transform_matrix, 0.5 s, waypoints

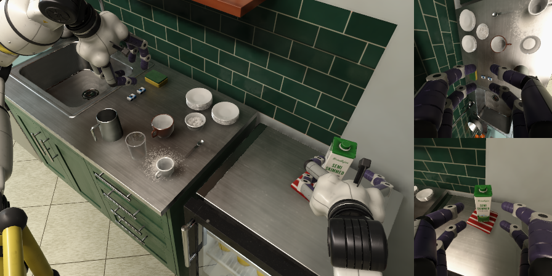R 921 68 217, 63 57 -53, 67 -74 0, 99, tips 29 -62 234, 29 62 234, -29 62 235, -29 -62 235. L 519 670 302, 42 27 -87, -79 -36 -50, 35, tips 30 31 234, 29 -30 234, -29 -31 234, -29 31 234. Camera 372 -210 910, 30 60 -74, 90 -43 2
right matrix: 0.393 0.668 0.632 0.921 0.353 -0.744 0.568 0.068 0.849 0.000 -0.528 0.217; gripper: 0.099; thumb: 0.029 -0.062 0.234; index: 0.029 0.062 0.234; middle: -0.029 0.062 0.235; ring: -0.029 -0.062 0.235
left matrix: 0.447 -0.789 0.421 0.519 -0.893 -0.364 0.266 0.670 -0.057 -0.495 -0.867 0.302; gripper: 0.035; thumb: 0.030 0.031 0.234; index: 0.029 -0.030 0.234; middle: -0.029 -0.031 0.234; ring: -0.029 0.031 0.234

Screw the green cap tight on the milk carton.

done
